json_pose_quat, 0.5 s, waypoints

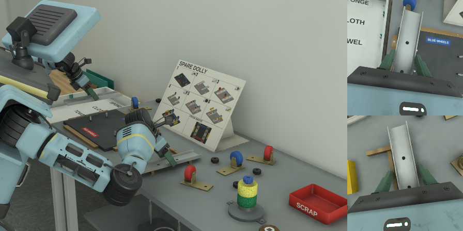R 574 -111 29, 55 9 -83, 17 -99 1, 69. L 446 454 113, 56 9 -83, 16 -99 0, 53. Base. Camera -39 -1637 809, 36 86 -35, 92 -38 0
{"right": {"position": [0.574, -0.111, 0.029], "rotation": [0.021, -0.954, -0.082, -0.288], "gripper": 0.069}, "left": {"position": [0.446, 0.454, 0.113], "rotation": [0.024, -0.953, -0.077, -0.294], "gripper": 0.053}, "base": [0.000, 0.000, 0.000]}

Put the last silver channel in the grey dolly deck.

{"right": {"position": [0.574, -0.111, 0.028], "gripper": 0.043}, "left": {"position": [0.446, 0.454, 0.114], "rotation": [0.024, -0.953, -0.077, -0.293], "gripper": 0.043}}
